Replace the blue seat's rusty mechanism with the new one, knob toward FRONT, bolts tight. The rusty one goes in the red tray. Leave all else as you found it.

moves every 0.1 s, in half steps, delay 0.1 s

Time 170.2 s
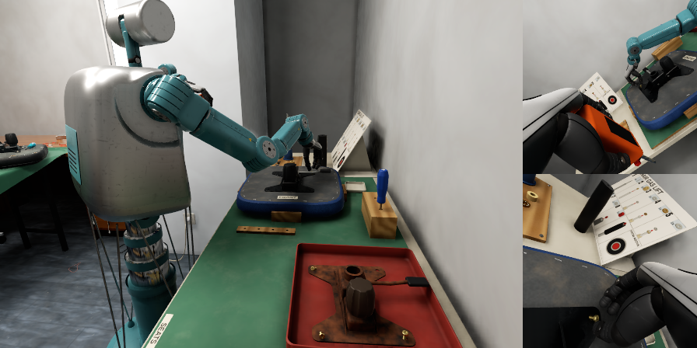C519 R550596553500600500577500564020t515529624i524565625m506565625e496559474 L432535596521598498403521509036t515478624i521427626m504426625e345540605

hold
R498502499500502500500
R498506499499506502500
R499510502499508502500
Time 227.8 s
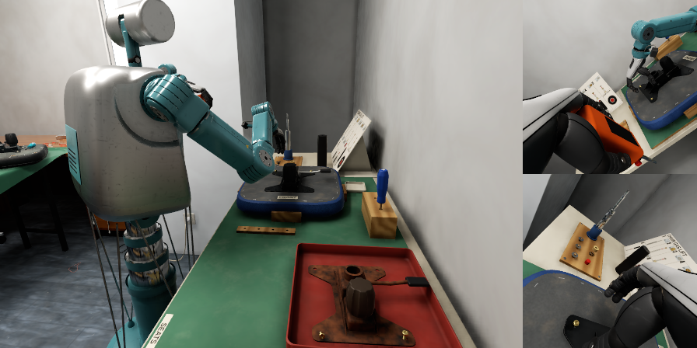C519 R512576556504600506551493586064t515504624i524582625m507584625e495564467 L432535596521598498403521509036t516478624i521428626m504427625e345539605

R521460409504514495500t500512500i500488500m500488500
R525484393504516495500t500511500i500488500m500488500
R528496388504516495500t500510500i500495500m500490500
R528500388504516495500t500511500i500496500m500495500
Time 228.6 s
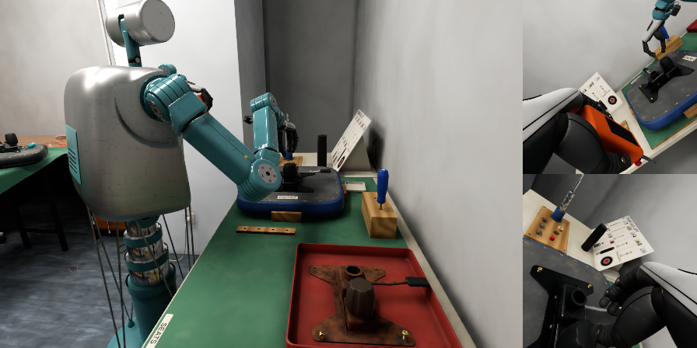C519 R523568513513598512568482572025t515524625i524564625m507565625e494566427 L432535596521598498403521509036t516478624i521428626m504427625e345540605

R527498389504518495500t500505499i500499499m500499499
R527498389504516495500
R529500390505516493500t500502500i500501501m500501500
R531500391504518495500t500501500m500500501
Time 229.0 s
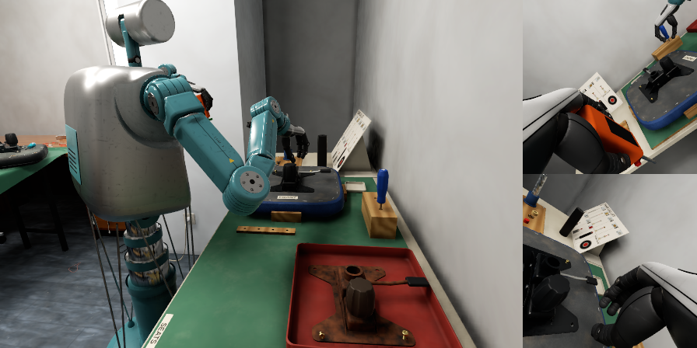C519 R529568490518597514575477562020t515528624i524563625m506563624e484562404 L432535596521598498403521509036t515478624i521428626m504427625e345540605

R536500393503518497500t500501500i500501500
R547500398499518502500t500501500m500501500
R560502404495516507500m500501500
R570502411493516510500
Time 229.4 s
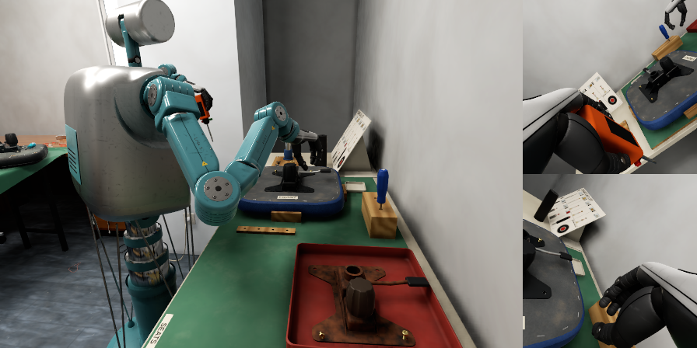C519 R540568466520597513583476551020t515529624i524564625m507564625e473560394 L432535596521598498403521509036t515478624i521428626m504427625e345540605

R575502415493516512500
R578502416492516514500
R578502416491516516500
R578502418492514514500
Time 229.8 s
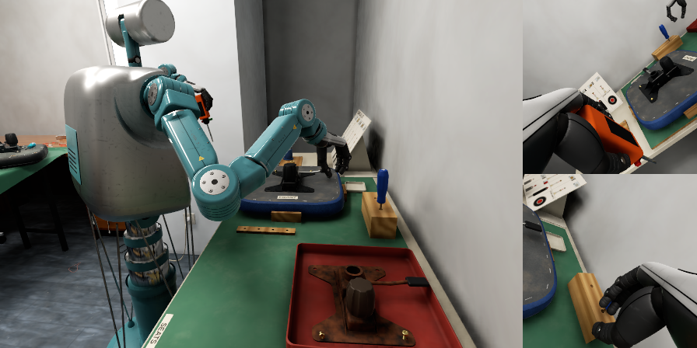C519 R554568450512599507589486543020t515529624i524564625m507564625e479553392 L432535596521598498403521509036t515478624i521428626m504427625e345539605

R577504420492514514500
R569502428493514512500
R557502440493512510500
R537502460495508507500
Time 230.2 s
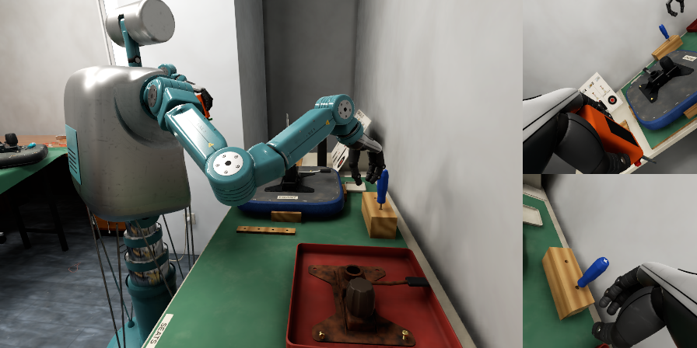C519 R569569434502600501594498535020t515529624i524564625m507564625e487545392 L432535596521598498403521509036t515478624i521428626m504427625e345539605

R517500481
R503500497
hold
hold
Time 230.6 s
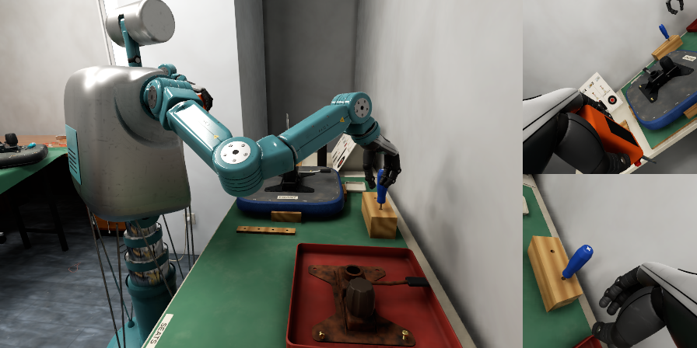C519 R572569430500600499595500533020t515529624i524564625m507564625e488543392 L432535596521598498403521509036t515478624i521428626m504427625e345539605

hold
B499499499
B491495493
B478489482
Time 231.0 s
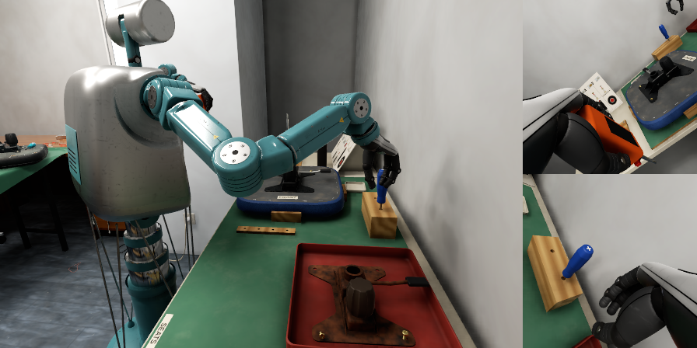C519 R571569428500600499595500532020t515529624i524564625m507564625e487543390 L433536595521598498403521509036t515478624i521428626m504427625e345539604

B465483471
B455478464
B451476461
B453477462
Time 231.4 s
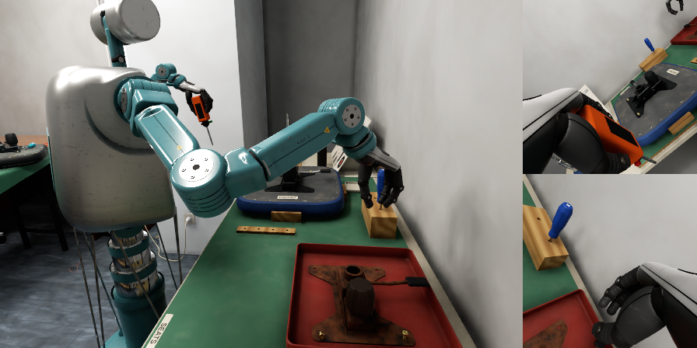C519 R556569391500600499598500522020t515529624i524564625m507564625e468543362 L435535571520598496404521519036t515478624i521428626m504427625e349539590

B460481468
B472487477
B487494489
hold
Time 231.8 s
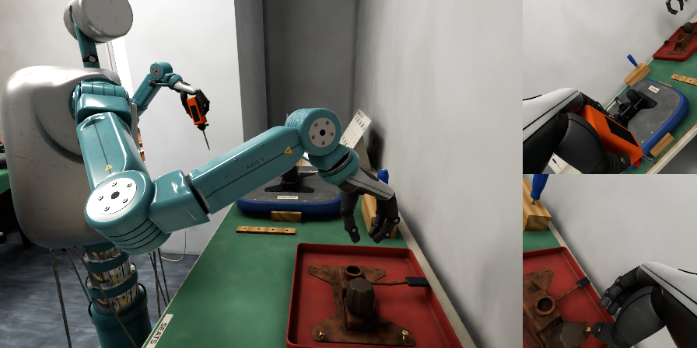C519 R543569366500600500599500515020t515529624i524564625m507564625e453543344 L435535554520598495406521526036t515478624i521428626m504427625e351539580

hold
hold
hold
Lt504470491
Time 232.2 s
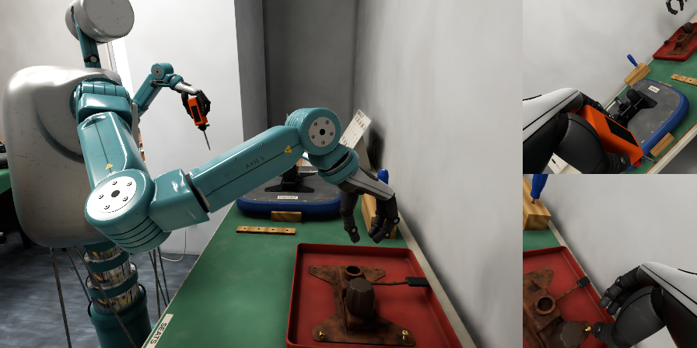C519 R544569368500600499599500515020t515529624i524564625m507564625e454543345 L436535555520598494406521526036t515478624i521428626m504427625e351539580

hold
hold
hold
R513516490
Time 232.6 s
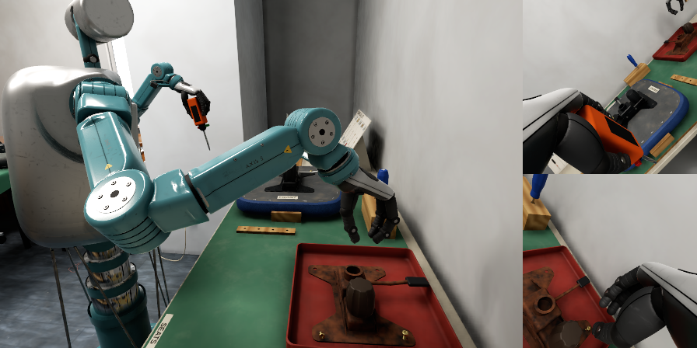C519 R544569367500600499599500515020t515529624i524564625m507564625e454543345 L436535555520598494406521526036t516478624i521428626m504427625e351539580

R526532481
R541548472
R548556466
R550570465501502498500
